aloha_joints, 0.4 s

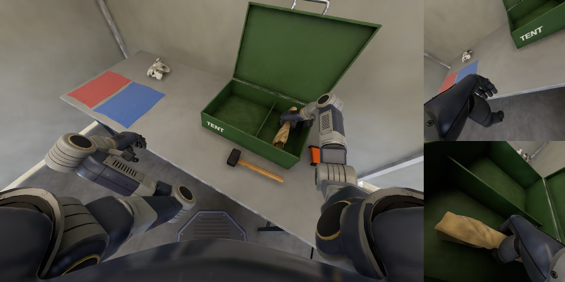R joints 43 52 -34 48 53 -84 -70, 567 -387 39, -9 -11 -99, 63 76 -14, 0, tips 14 35 122, 21 52 126, 4 48 124, -13 54 121, -28 84 110. L joints -36 29 77 132 1 -115 -53, 364 282 159, 0 0 -100, -99 15 0, 43, tips 15 -18 124, 21 -76 125, 4 -76 125, -13 -77 121, -28 -79 110. Torso joints 580. Base. Head 0 57. Camera 104 -1 648, 54 0 -84, 0 -100 0
[-0.621, 0.500, 1.339, 2.303, 0.025, -2.011, -0.925, 0.45, 0.015, -0.018, 0.124, 0.021, -0.076, 0.125, 0.004, -0.076, 0.125, -0.013, -0.077, 0.121, -0.028, -0.079, 0.110, 0.754, 0.907, -0.593, 0.837, 0.927, -1.459, -1.217, 0.00, 0.014, 0.035, 0.122, 0.021, 0.052, 0.126, 0.004, 0.048, 0.124, -0.013, 0.054, 0.121, -0.028, 0.084, 0.110, 0.580, 0.000, 0.000, 0.000, 0.000, 0.996]

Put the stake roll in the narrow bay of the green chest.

[-0.621, 0.500, 1.340, 2.303, 0.026, -2.010, -0.926, 0.45, 0.015, -0.018, 0.124, 0.021, -0.075, 0.125, 0.004, -0.076, 0.125, -0.013, -0.077, 0.121, -0.027, -0.078, 0.110, 0.723, 0.899, -0.593, 0.807, 0.922, -1.419, -1.218, 0.00, 0.018, 0.058, 0.114, 0.019, 0.033, 0.118, 0.004, 0.045, 0.121, -0.012, 0.054, 0.121, -0.028, 0.084, 0.109, 0.580, 0.000, 0.000, 0.000, 0.003, 0.994]
